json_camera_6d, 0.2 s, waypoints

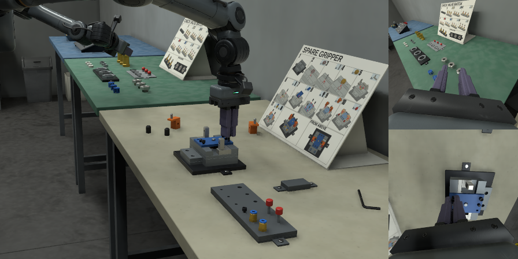R 88 5 1300, -2 96 28, -84 13 -52, 8. L -271 -311 1982, 30 12 95, 84 44 -32, 29. Base. Camera 455, 2 -96 -28
{"right": {"position": [0.088, 0.005, 1.300], "rotation": [0.541, 0.246, -0.805, -0.841, 0.134, -0.524], "gripper": 0.008}, "left": {"position": [-0.271, -0.311, 1.982], "rotation": [0.455, -0.890, -0.025, 0.840, 0.438, -0.320], "gripper": 0.029}, "base": [0.000, 0.000, 0.000]}

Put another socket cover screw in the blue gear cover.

{"right": {"position": [0.088, 0.011, 1.302], "rotation": [0.393, 0.263, -0.881, -0.919, 0.095, -0.382], "gripper": 0.000}, "left": {"position": [-0.271, -0.311, 1.981], "rotation": [0.455, -0.890, -0.025, 0.840, 0.438, -0.321], "gripper": 0.029}, "base": [0.000, 0.000, 0.000]}
